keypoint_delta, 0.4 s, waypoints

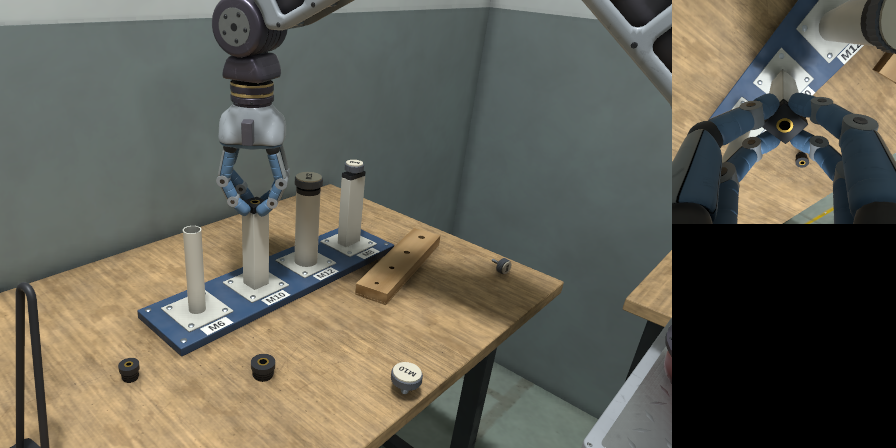R -103 339 760, 1 100 -1, 100 -1 -2, 7, tips 19 -11 146, 18 12 146, -18 13 146, -18 -11 146. Base. Camera 1261, 2 44 90, 100 -6 0

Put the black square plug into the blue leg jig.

R500497500493500500507499500t500494500i500505500m500504500r500494500
